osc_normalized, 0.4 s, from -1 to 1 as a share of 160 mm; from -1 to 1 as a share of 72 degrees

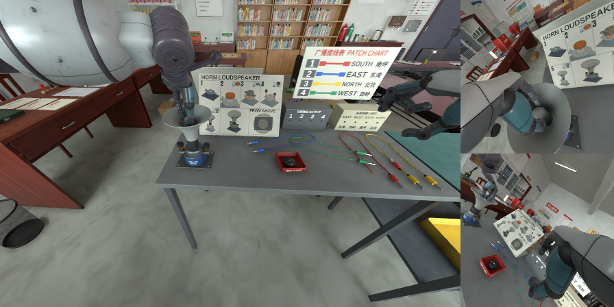R 661 -357 1076, 41 19 -89, 69 57 44, 38, tips 22 18 144, 22 98 145, 9 54 93. L 722 229 1013, -1 -2 -100, -82 -58 2, 35, tips 21 -30 154, 30 -85 155, 6 -86 155. Base. Camera 252 12 1273, 74 11 -66, 14 -99 0

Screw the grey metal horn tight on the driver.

[0.000, 0.000, 0.000, 0.000, 0.000, 0.000, 0.36, 0.000, 0.000, 0.000, 0.000, 0.000, 0.000, 0.000, 0.000, 0.000, 0.006, 0.010, -0.003, 0.009, -0.002, 0.620, 0.44, 0.001, -0.012, 0.000, 0.000, 0.006, 0.000, 0.000, 0.000, 0.000, 0.000, 0.000, 0.000]
